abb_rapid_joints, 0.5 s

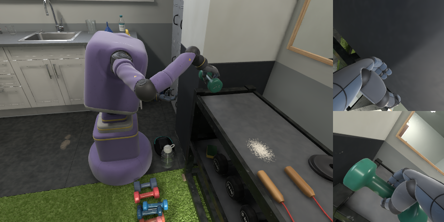R joints 91 75 -57 112 69 -71 41, 578 -384 979, 15 8 -98, 99 -4 15, 21, tips 15 23 105, 26 60 107, 7 60 107. L joints 24 18 -68 82 62 49 135, 476 22 698, 53 -31 79, -70 37 61, 50, tips 17 -8 105, 26 -74 107, 7 -74 107. Torso joints 197. Camera 178 -1210 1380, 16 81 -56, 98 -18 2
T_ROB_R: MoveAbsJ [90.5,74.7,-57.0,112.2,69.3,-71.3,40.8], vmax, fine, tool0;
T_ROB_R: g_MoveTo 21.3;
T_ROB_R: Set_thumb [15.3,22.9,105.2];
T_ROB_R: Set_index [26.3,59.8,107.2];
T_ROB_R: Set_middle [7.2,59.8,107.2];
T_ROB_L: MoveAbsJ [23.9,18.1,-68.4,81.7,62.3,48.6,135.2], vmax, fine, tool0;
T_ROB_L: g_MoveTo 50.5;
T_ROB_L: Set_thumb [16.6,-7.6,105.4];
T_ROB_L: Set_index [26.3,-73.6,107.0];
T_ROB_L: Set_middle [7.2,-73.6,107.0];
Set_torso [196.6];

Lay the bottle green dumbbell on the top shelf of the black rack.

T_ROB_R: MoveAbsJ [83.2,72.6,-58.2,99.8,51.6,-54.4,43.6], vmax, fine, tool0;
T_ROB_R: g_MoveTo 6.1;
T_ROB_R: Set_thumb [20.6,54.1,92.1];
T_ROB_R: Set_index [26.3,35.2,95.5];
T_ROB_R: Set_middle [7.2,45.9,102.0];
T_ROB_L: MoveAbsJ [23.9,18.1,-68.4,81.7,62.3,48.7,135.3], vmax, fine, tool0;
T_ROB_L: g_MoveTo 50.3;
T_ROB_L: Set_thumb [17.2,-7.4,106.2];
T_ROB_L: Set_index [26.3,-73.8,107.0];
T_ROB_L: Set_middle [7.2,-74.2,106.8];
